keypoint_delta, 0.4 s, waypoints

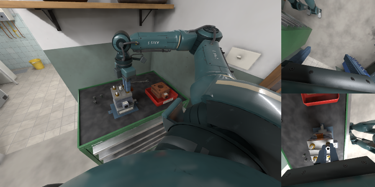R -67 293 371, 0 100 0, 56 0 -83, 12. L -521 188 -157, 0 100 0, -70 0 -72, 110. Base. Head -46 42. Camera 463, 0 67 74, 100 0 0

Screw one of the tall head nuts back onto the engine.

R500500500495500509505500491 B500500500 E500500
